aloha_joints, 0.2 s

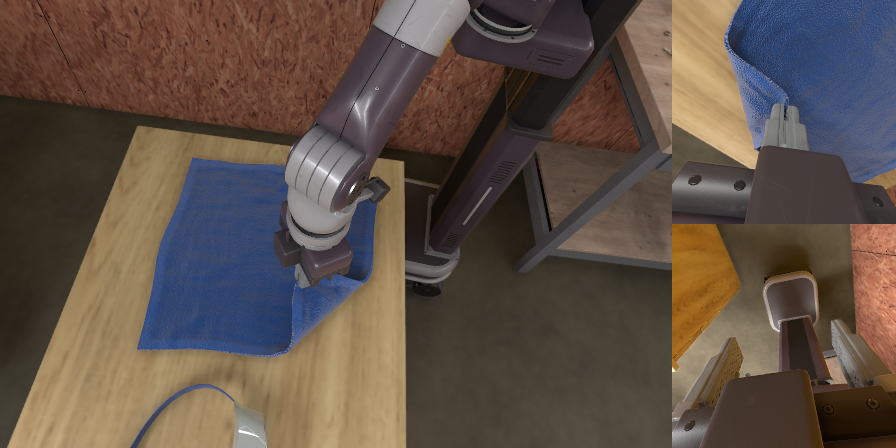R joints -35 16 -1 114 0 52 35, 350 13 1246, 0 0 -100, 0 -100 0, 94. L joints 65 57 2 69 -1 49 -28, 284 675 1085, 1 5 -100, 60 -80 -3, 2. Torso joints 889. Camera 268 916 1635, -1 -51 -86, -98 -17 12
[1.136, 0.995, 0.038, 1.204, -0.011, 0.855, -0.488, 0.03, -0.603, 0.276, -0.024, 1.982, -0.001, 0.908, 0.603, 1.00, 0.889]

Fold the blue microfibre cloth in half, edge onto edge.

[1.031, 0.928, 0.078, 1.296, -0.081, 0.786, -0.484, 0.00, -0.602, 0.275, -0.023, 1.983, 0.000, 0.907, 0.601, 1.00, 0.889]
